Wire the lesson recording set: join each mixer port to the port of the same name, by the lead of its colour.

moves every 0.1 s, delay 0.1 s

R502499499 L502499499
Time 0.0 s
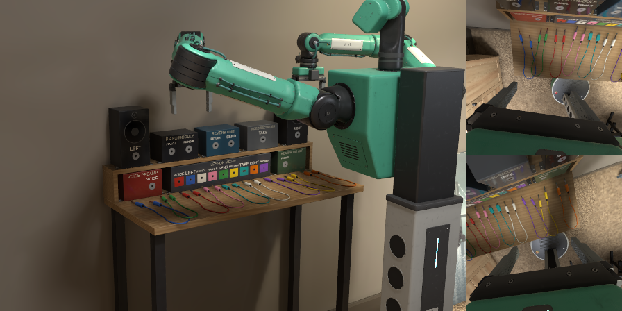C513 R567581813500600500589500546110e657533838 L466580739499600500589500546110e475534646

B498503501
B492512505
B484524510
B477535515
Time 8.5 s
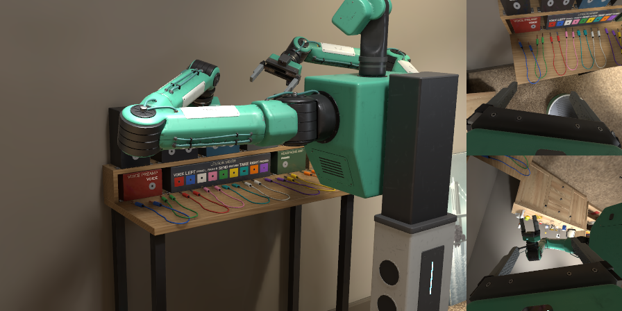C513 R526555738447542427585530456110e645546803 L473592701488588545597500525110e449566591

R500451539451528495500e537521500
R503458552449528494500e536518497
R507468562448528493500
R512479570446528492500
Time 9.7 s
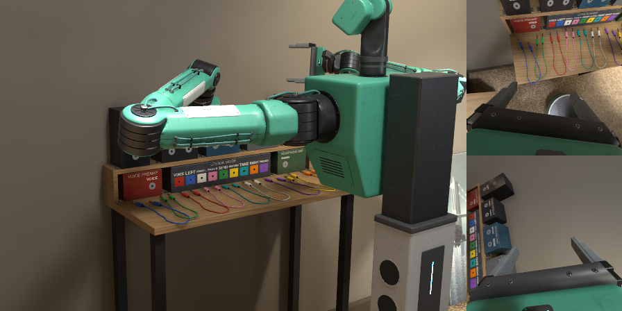C513 R551547809407506537506405532110e693564791 L473592701488588545597500525110e449566591

R552551502454523494500
R552548493458523493500
R550544486462522492500
R548540481466521491500
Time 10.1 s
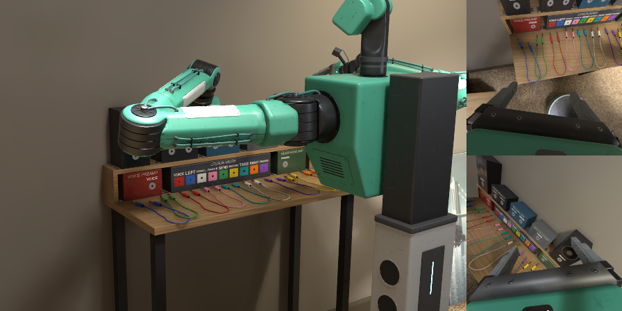C513 R574569812425546548521448583110e706565782 L473592701488588545597500525110e449566591

R545534477470519491500
R540528476475517491500
R535523477479515492500
R530518479483512492500
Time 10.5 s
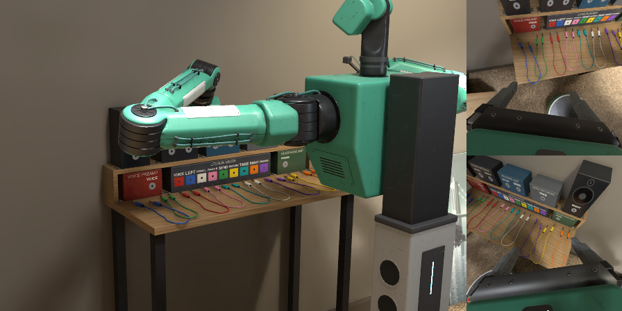C513 R594585803446575539543484589110e714565775 L473592701488588545597500525110e449566591

R525513481487509493500
R519509485490507495500
R513505490493505497500
R507502494496503498500
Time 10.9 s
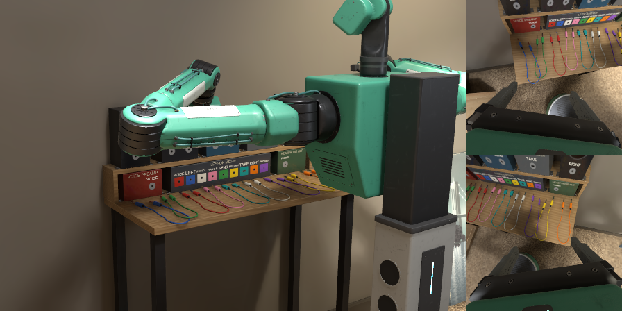C513 R605592795459587529556498583110e718565771 L473592701488588545597500525110e449566592

hold
hold
hold
hold
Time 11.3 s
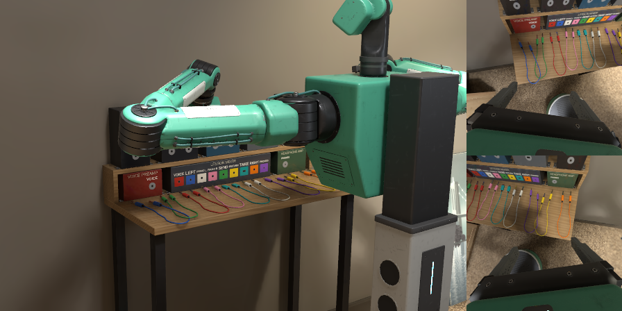C513 R607593793462588527558500581110e718565771 L473592701488588545597500525110e449566592

hold
hold
R500499498
R501498498
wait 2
R500500499500500500460 L501499499500500500460
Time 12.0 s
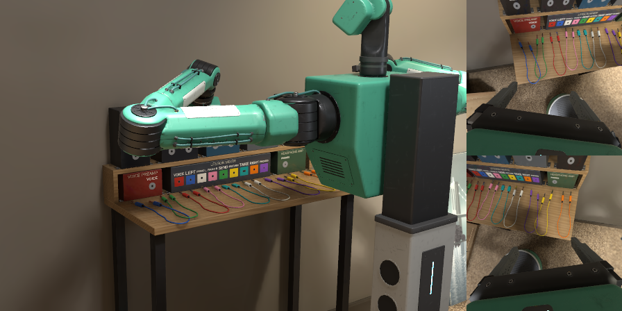C513 R607592793462588527558500581110e718565771 L473592701488588545597500525110e449566592

R500500499500500500460 L501499499500500500460
R500499499500500500460 L501499499500500500460
R501499499500500500460 L501499499500500500460
R501499499501500500465 L500500499500500500464
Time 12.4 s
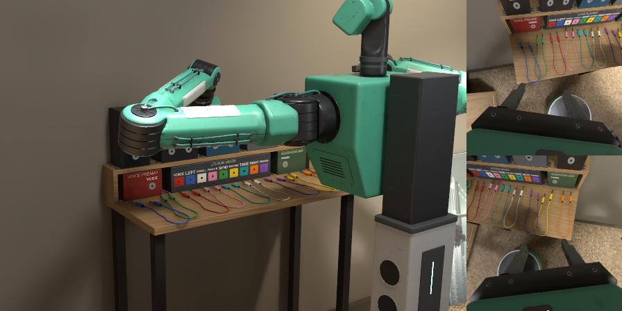C513 R606592793462588527558500581069e718565771 L473592701488588545597500525070e449566592

hold
R501499499500500500500
L501499499
hold
hold
